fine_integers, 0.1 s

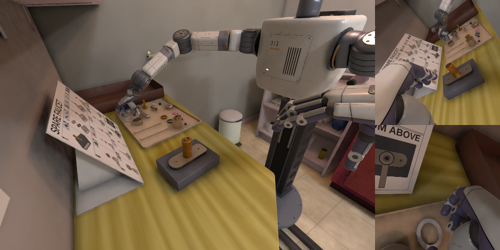R 664 -456 875, -1 0 -100, 76 -65 0, 31, tips 15 15 107, 16 79 108, 6 44 74, -10 40 66, -22 39 60. L 480 310 1117, 8 -30 -95, -24 92 -31, 96, tips 15 12 123, 21 -106 124, 4 -106 125, -13 -107 122, -28 -104 102. Base. Camera 781 407 1314, -40 -74 -54, -86 51 -6
66433,-45613,87531,-28488,-13219,122,3112,1545,1508,10746,1586,7874,10822,596,4367,7412,-971,4020,6596,-2162,3894,5996,47988,30988,111731,-3960,30347,-4857,9600,1508,1199,12309,2108,-10567,12423,399,-10621,12529,-1253,-10688,12155,-2814,-10439,10221,0,0,0

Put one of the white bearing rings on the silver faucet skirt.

66438,-45620,87430,-28503,-13207,108,3086,1536,1489,10742,1559,7900,10805,598,4368,7422,-974,4038,6582,-2146,3896,6007,47996,30965,111746,-3960,30347,-4855,9600,1508,1197,12309,2108,-10567,12423,399,-10621,12529,-1253,-10688,12155,-2813,-10439,10221,1,-2,0
